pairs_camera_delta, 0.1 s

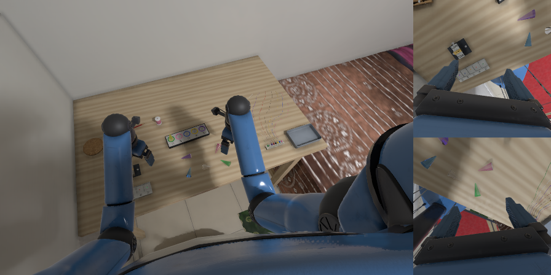R 98 17 846, -1 51 86, 50 -74 45, 94. L -259 78 787, 0 49 87, 94 29 -16, 94. Camera 900, 0 -52 -85

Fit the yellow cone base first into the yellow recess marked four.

R: position x=+0 y=+10 z=+16 rotation rx=+0.1 ry=+0.0 rz=+0.0 | L: position x=-1 y=+10 z=+16 rotation rx=+0.2 ry=+0.0 rz=+0.0
